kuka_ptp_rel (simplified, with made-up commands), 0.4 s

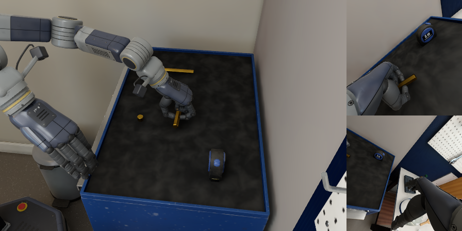R joints -51 70 31 76 -47 -97 5, 566 38 185, 0 0 -100, 100 0 0, 96, tips 15 -12 123, 21 106 124, 4 106 125, -13 107 122, -28 104 102. L joints 47 71 -72 62 48 -63 30, 665 375 21, 0 -1 -100, -96 -27 0, 3, tips 17 -33 107, 18 -58 106, 7 -45 63, -10 -43 56, -22 -42 51. Torso joints 632. Camera 927 -246 691, -29 65 -70, 91 41 0

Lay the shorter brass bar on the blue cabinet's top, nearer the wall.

R: PTP_REL {A1 0.02, A2 0.15, A3 -0.06, A4 -0.06, A5 -0.06, A6 -0.09, A7 -0.01}
L: PTP_REL {A1 -0.46, A2 -1.59, A3 -1.07, A4 -2.17, A5 -1.66, A6 2.42, A7 0.90}
L: GRIP(0.0)
SET_torso({t1 -1.0})
